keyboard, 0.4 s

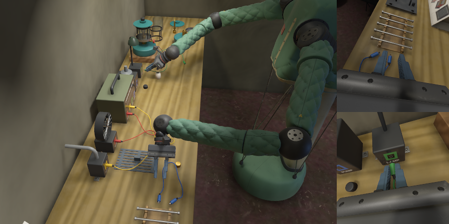R -134 983 1582, -77 63 10, 13 0 99, 12. L -33 926 689, -6 58 -81, -100 0 8, 26. Base. Camera 1037, 0 65 76, 100 0 0

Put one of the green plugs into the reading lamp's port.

R> a10 w2 e1 x12
